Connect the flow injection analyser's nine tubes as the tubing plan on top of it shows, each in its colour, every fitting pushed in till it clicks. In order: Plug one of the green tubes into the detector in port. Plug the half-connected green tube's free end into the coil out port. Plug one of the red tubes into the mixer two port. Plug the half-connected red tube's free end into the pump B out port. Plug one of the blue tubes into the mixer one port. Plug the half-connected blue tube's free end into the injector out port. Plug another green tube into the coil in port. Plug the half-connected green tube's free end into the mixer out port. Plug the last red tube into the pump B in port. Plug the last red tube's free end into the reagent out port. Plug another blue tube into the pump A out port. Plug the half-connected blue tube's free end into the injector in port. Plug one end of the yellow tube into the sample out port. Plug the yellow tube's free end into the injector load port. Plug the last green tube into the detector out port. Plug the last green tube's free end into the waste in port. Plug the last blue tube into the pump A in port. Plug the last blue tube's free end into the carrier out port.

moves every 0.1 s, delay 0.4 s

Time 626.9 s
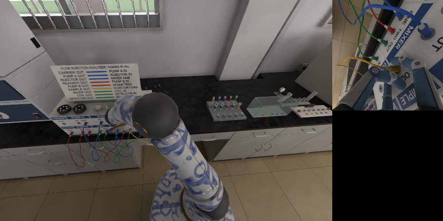C547 R445653361496588547493453588026t500528602i515508642m485509642e498548291 E495547

R500493498
R500487497
R500482494
R501480493
R501479490
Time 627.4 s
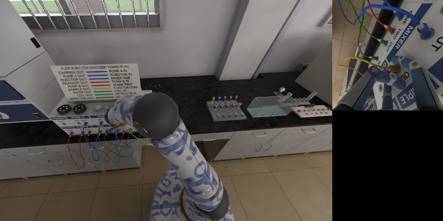C547 R445652361496588547493453588028t500528602i517509647m483509646e498548291 E495547

R501480490
R500487494
hold
R500500500
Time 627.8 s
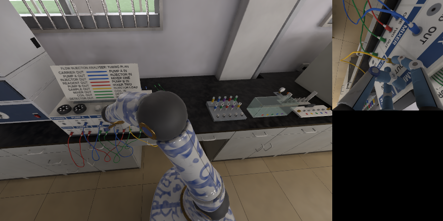C547 R446644359496588547493453588029t500528602i517509647m483509647e502546289 E495547

hold
R502499499t500489512i496498490m504498490
R510498498500501500500t500463528i499500486m501500486
R521495496500502500500t500461526
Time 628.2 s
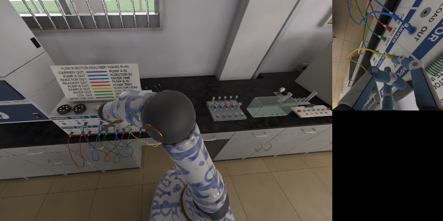C547 R446640356496588547493453588028t500528602i517509647m483509647e505543287 E495547

R533492494501503500500t500472516
R541491494501505500500t500484507
R546493497501507500500
R550496501500508499500t500496500
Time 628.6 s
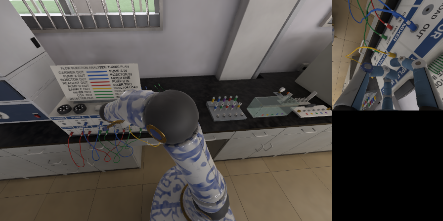C547 R449639356497588547494453588008t500505623i513508635m486508635e506543286 E495547

R551502507500510499500
R550507513500512499500
R550509516501512499500
R549509517501512500500
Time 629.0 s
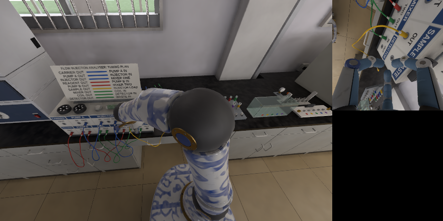C547 R466636354500587549501451587020t500483634i516509633m484509633e517538280 E495547

R549510517500512500500
R546511517500512499500
R539513517501510499500
R529514516501508499500
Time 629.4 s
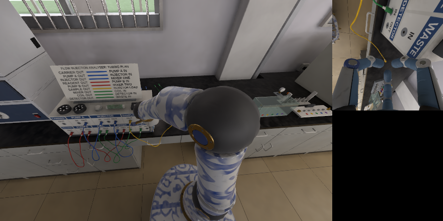C547 R488639360508587549515451586020t500482633i516509633m484509633e523536279 E495547

R522515518501507499500
R517517519501505500500
R514520519501505500500
R511520519501505500500
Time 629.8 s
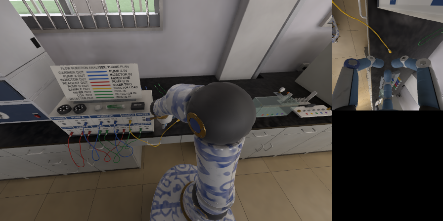C547 R507645367516587547529450582020t500482633i516509633m484509633e524536282 E495547

R511521520501504499500
R511521521501504500500
R511521520500504500500
R510521520501504500500
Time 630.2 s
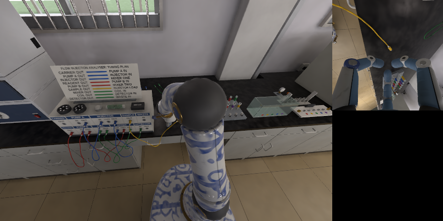C547 R513651374520586546534450579020t500482633i516509633m484509633e518540291 E495547

R510520519501504500500
R508517516501504500500
R505510509
R502503503
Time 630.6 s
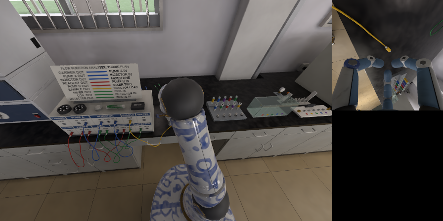C547 R518662384524586545540449576020t500482633i516509633m484509633e512546302 E495547

hold
hold
Rt500505504
Rt500512504
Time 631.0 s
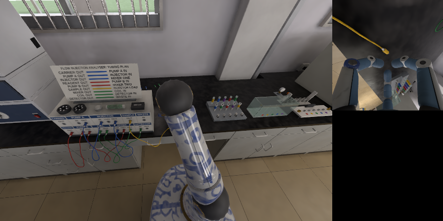C547 R521668390526586544543449574020t500482633i516509633m484509633e509552309 E495547

Rt500519495
Rt500523485
Rt500522484
Rt500520481
Rt500517480
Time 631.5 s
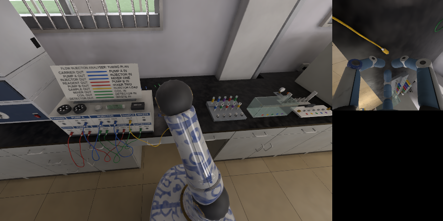C547 R521668390526586545543448574018t500485636i516509633m484509633e509552309 E495547

Rt500512484
hold
hold
R500508503500505500500t500501499
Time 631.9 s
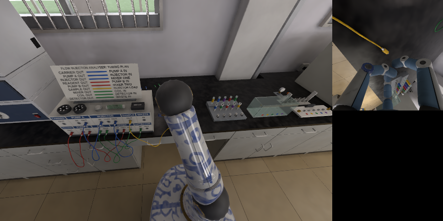C547 R521668390526586545543448574017t500513621i516509633m484509633e509552309 E495547

R501517505500511500500
R501525507500515500500
R502529508500517500500
R502529507500515500500
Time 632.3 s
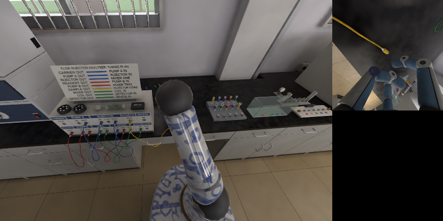C547 R521668390526586545543448574027t500528603i516509633m484509633e509552309 E495547

R502527505500511499500t500500499
R501521502501506500500t500500498
R500515500
R500507500500500500500
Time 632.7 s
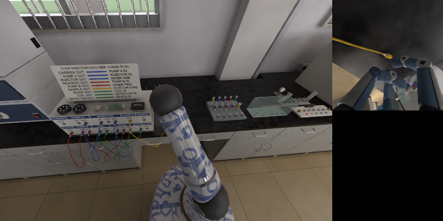C547 R522678393534586538557449564027t500528602i516509633m484509633e502562317 E495547

R501503500t500500501
hold
Rt500500502
hold
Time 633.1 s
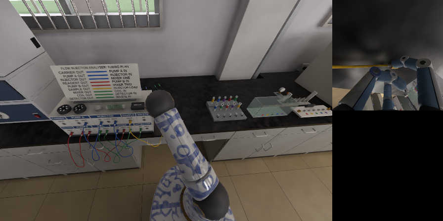C547 R523687394538586535564449557027t500528601i516509633m484509633e498570321 E495547

R500499500
Ri492495502m508495502
Rt500500499i490494499m510494499
Rt500500498i486492489m514492489
Ri486492488m514492488
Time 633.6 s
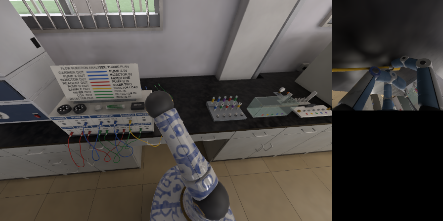C547 R523688394538586534564449557027t500528603i516509633m484509633e498571322 E495547

Ri486493487m514494487
Rt500500501i485496487m515497487
Ri484499487m516500487
Rm516501488
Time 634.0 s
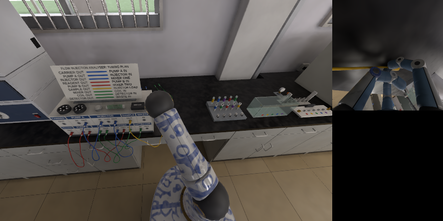C547 R523688394538586534564449557015t500528601i509503631m491502631e498570322 E495547

Rt500500501i485500489
hold
hold
R501489497
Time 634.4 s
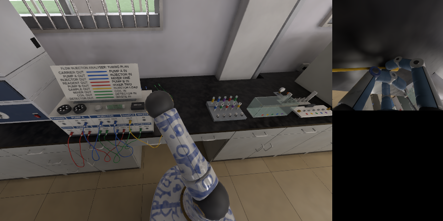C547 R523688394538586534564449557014t500528602i508500628m492500628e498571322 E495547

R502478493500499500500
R500473489500498500500
R496472485500496500500
R490470478499492501500
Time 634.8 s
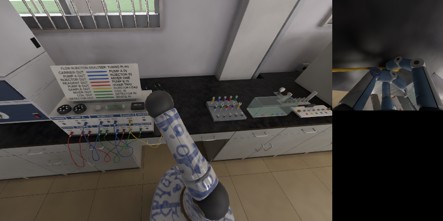C547 R523688394538586534564449557014t500528603i508500628m492500628e498570322 E495547

R485467470498488501500
R482466464498485501500
R480466463498484501500
R478466463498485501500
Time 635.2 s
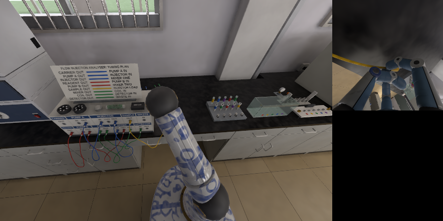C547 R522676388536586536561449560014t500528602i508500628m492500628e501561315 E495547

R476467464497485500500
R472467466497486500500
R469468469498487500500
R465470473498487501500
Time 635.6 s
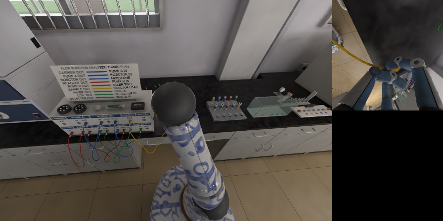C547 R514661373526587542547451573014t500528603i508500628m492500628e508546298 E495547

R461471476498488500500
R458471477498489500500
R456471477498489500500
R458471478498489500500
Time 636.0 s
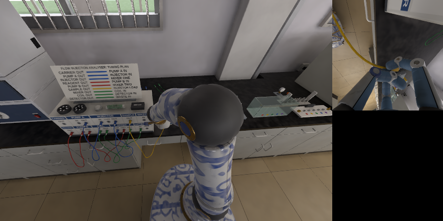C547 R501647359516588544531453583014t500528602i508500628m492500628e520537282 E495547

R457472479499489500500
R456474480499490501500
R455479482499491501500
R453485486499491500500
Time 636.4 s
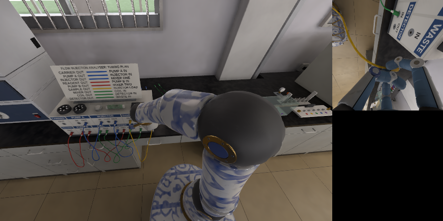C547 R484635349509589545516454587014t500528602i508500628m492500628e527535275 E495547

R450492490500493500500
R448500495501495500500
R447505498501496501500
R446508500501496501500
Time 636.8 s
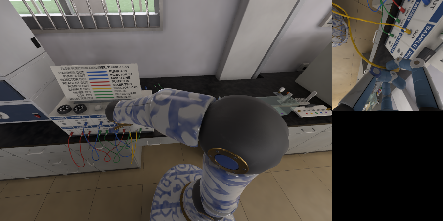C547 R465625341502589545504455589014t500528603i508500628m492500628e526535272 E495547

R446510501501496501500
R448512503502497501500
R452515507502498501500
R460522513
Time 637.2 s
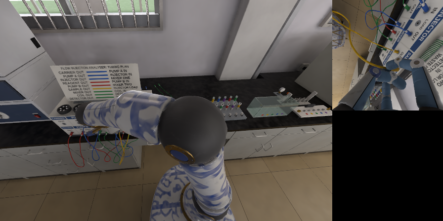C547 R445624338499589545497455589014t500528602i508500628m492500628e513538276 E495547

R469528519
R479530522
R486529521
R492527519
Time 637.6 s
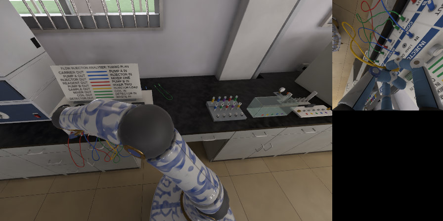C547 R423629339498589546494454588014t500528602i508500628m492500628e495547281 E495547

R496524516501501501500
R499520512
R500516509
R500509505
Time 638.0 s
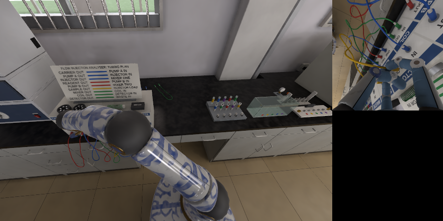C547 R412642347497589546494454588014t500528602i508500628m492500628e484558287 E495547

hold
hold
hold
R501500503
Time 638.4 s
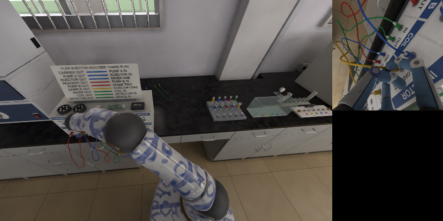C547 R411651353498588547495453588014t500528602i508500628m492500628e480563291 E495547

R501500505
R501500507
R501501506
R501501506
R501501505
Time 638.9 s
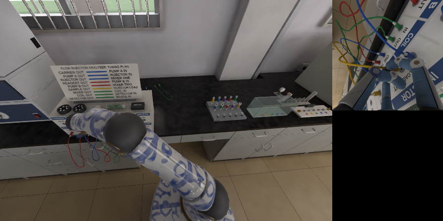C547 R411651353497588547495453588014t500528602i508500628m492500628e479563291 E495547

R501501505
R501500505
R501499505
R501499505
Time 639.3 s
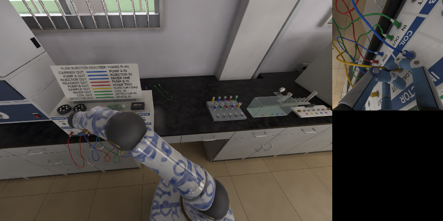C547 R411652356497588547495453588014t500528602i508500628m492500628e479564292 E495547

R500499505
R500500506
hold
hold
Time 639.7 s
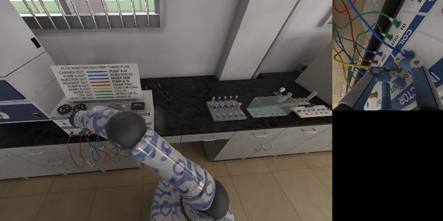C547 R412652358497588547495453588014t500528603i508499627m492499627e479565293 E495547

hold
hold
R501500507
R501500511
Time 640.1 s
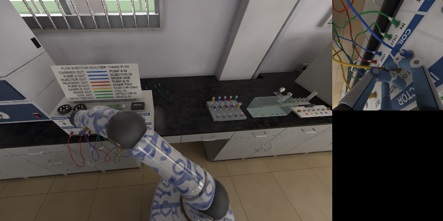C547 R411652358497588547495453588014t500528602i508498627m492498626e479565294 E495547

R501500513
R502500514
R502501514t500500498
R501501512
hold
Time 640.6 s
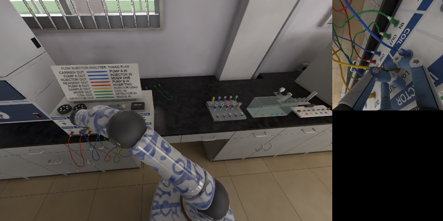C547 R411652360497588547495453588015t500528603i508496625m492496625e479566295 E495547

hold
R501500505t500500501
R501500499
R501501496
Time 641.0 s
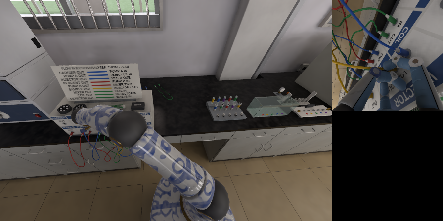C547 R411652362497588547494452588016t500528601i508494624m492494624e479566296 E495547

R501500495499500500500
R501500497
hold
hold
hold
